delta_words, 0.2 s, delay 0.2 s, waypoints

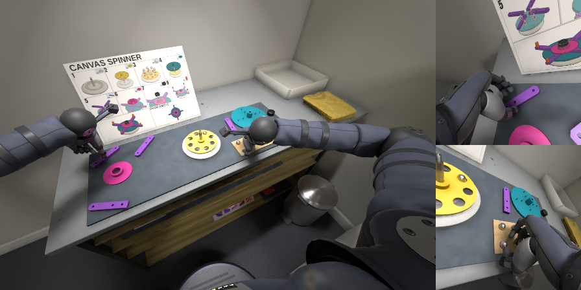R 110 487 427, 0 100 0, 4 0 100, 12, tips 17 28 106, 17 66 108, 6 43 74, -10 40 66, -22 39 60. L -438 462 388, 0 100 0, 88 0 -48, 32, tips 15 -23 125, 24 -70 126, 6 -70 125, -10 -40 66, -21 -39 59. Base. Camera 1362, 0 74 68, 100 0 0

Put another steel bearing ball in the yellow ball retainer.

R left 1 down 15 away 1 tipaway 0 open 1t500500500i500500500m500500500r500500500l500500500 L right 0 open 1t500501500i500500500m500499500r500500500l500500500 B500500500
